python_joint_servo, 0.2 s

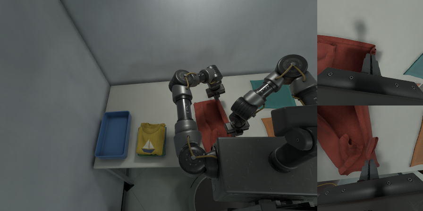R joints 105 -13 -106 122 -71 5 32, 310 10 114, 2 -9 -100, 20 -98 9, 3. L joints 94 10 -116 76 -53 11 -9, 602 62 52, 6 -22 -97, 19 -96 23, 2. Torso joints 702. Base. Camera -114 284 1074, 54 15 -83, 5 -99 -14
right.servo_j([1.828, -0.227, -1.849, 2.136, -1.231, 0.088, 0.558])
right.gripper.move(0.003)
left.servo_j([1.635, 0.173, -2.028, 1.332, -0.917, 0.187, -0.156])
left.gripper.move(0.002)
torso.move(0.702)
base.move(0.000, 0.000, 0.000)

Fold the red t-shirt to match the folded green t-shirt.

right.servo_j([1.826, -0.206, -1.853, 2.160, -1.234, 0.086, 0.594])
right.gripper.move(0.002)
left.servo_j([1.629, 0.129, -2.026, 1.287, -0.917, 0.207, -0.172])
base.move(0.000, 0.000, 0.030)
